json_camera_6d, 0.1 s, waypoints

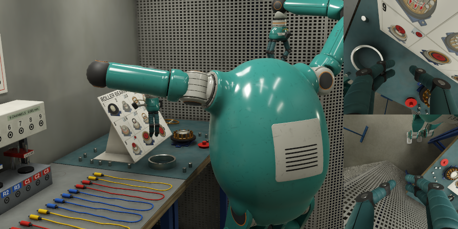R 470 -238 1819, 3 97 25, -95 11 -28, 19, tips 0 -19 145, 12 17 146, -12 17 146. L -77 71 1710, 2 97 24, -18 -23 96, 30, tips 0 27 146, 12 -20 147, -12 -19 146. Base. Camera 577, -3 -97 -24
{"right": {"position": [0.470, -0.238, 1.819], "rotation": [0.302, 0.225, -0.926, -0.953, 0.107, -0.285], "gripper": 0.019, "thumb": [0.000, -0.019, 0.145], "index": [0.012, 0.017, 0.146], "middle": [-0.012, 0.017, 0.146]}, "left": {"position": [-0.077, 0.071, 1.710], "rotation": [-0.983, 0.064, -0.169, -0.180, -0.234, 0.955], "gripper": 0.030, "thumb": [0.000, 0.027, 0.146], "index": [0.012, -0.020, 0.147], "middle": [-0.012, -0.019, 0.146]}, "base": [0.000, 0.000, 0.000]}

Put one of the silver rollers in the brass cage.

{"right": {"position": [0.470, -0.237, 1.820], "rotation": [0.302, 0.226, -0.926, -0.953, 0.108, -0.285], "gripper": 0.019, "thumb": [0.000, -0.019, 0.145], "index": [0.012, 0.018, 0.147], "middle": [-0.012, 0.018, 0.147]}, "left": {"position": [-0.139, 0.082, 1.629], "rotation": [-0.948, 0.098, -0.302, -0.316, -0.215, 0.924], "gripper": 0.021, "thumb": [0.000, 0.020, 0.145], "index": [0.012, -0.018, 0.147], "middle": [-0.012, -0.018, 0.146]}, "base": [0.000, 0.000, 0.000]}
